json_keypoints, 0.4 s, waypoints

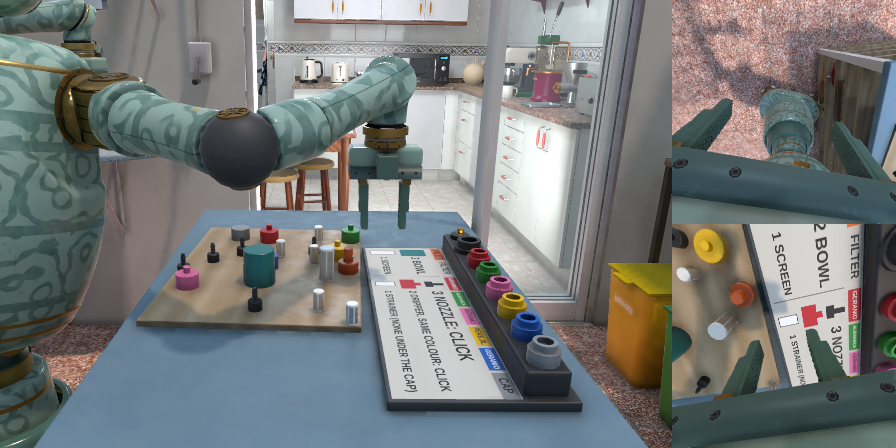R 211 -635 118, 1 -1 -100, 34 -94 1, 49. L 440 130 231, 0 0 -100, 0 -100 0, 110. Base. Camera -651 -842 384, 91 30 -30, 32 -95 1
{"right": {"points": [210.6, -634.1, 238.1, 199.6, -603.0, 117.7, 223.1, -667.7, 118.5]}, "left": {"points": [439.8, 130.1, 351.3, 439.7, 65.2, 231.3, 439.6, 195.2, 231.4]}, "base": [0.0, 0.0, 0.000]}

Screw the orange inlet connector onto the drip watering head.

{"right": {"points": [237.9, -575.6, 222.7, 227.2, -543.2, 102.6, 250.7, -608.0, 102.8]}, "left": {"points": [440.1, 129.8, 351.0, 440.0, 64.9, 231.0, 440.0, 194.9, 231.0]}, "base": [-0.1, 0.3, 0.000]}
